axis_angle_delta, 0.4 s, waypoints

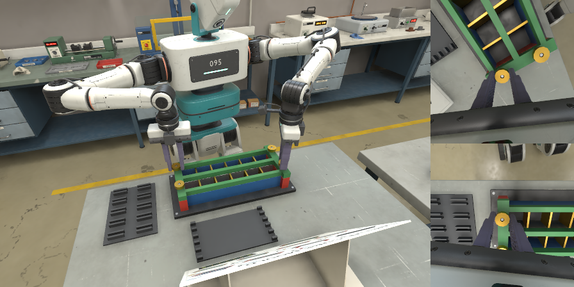R 341 -249 920, 0 0 -100, 31 95 0, 30. L 492 90 921, 0 0 -100, -85 53 0, 30. Base. Camera 976 -356 1464, -75 31 -59, 41 91 -4

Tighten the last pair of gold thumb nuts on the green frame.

right position: 0.0 0.1 0.0; rotation: 0.00 0.00 -1.00 46.6; gripper: 0.1
left position: 0.0 0.0 0.0; rotation: 0.00 0.00 -1.00 47.7; gripper: 0.1
base: 0.0 0.0 0.0
